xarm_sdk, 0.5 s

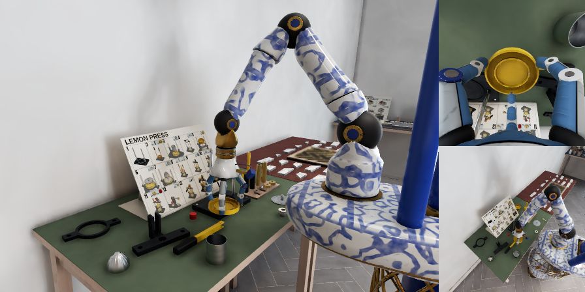R 412 89 100, 0 1 -100, 69 73 1, 89, tips 0 -53 147, 46 26 147, -45 25 147. Base. Camera 96 870 493, 38 -89 -24, -92 -40 2
arm.set_servo_cartesian([412.1, 88.9, 100.3, 179.6, -0.1, 136.5])
arm.set_gripper_position(533)
arm.move_thumb(0.0, -52.9, 146.6)
arm.move_index(45.8, 26.3, 146.6)
arm.move_middle(-45.3, 25.4, 146.5)
base.move(0.0, 0.0, 0.0)

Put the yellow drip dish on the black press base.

arm.set_servo_cartesian([416.0, -47.5, 98.0, 180.3, -0.1, 135.5])
arm.set_gripper_position(447)
arm.move_thumb(0.0, -37.7, 144.9)
arm.move_index(25.4, 14.6, 143.7)
arm.move_middle(-26.1, 13.8, 143.5)
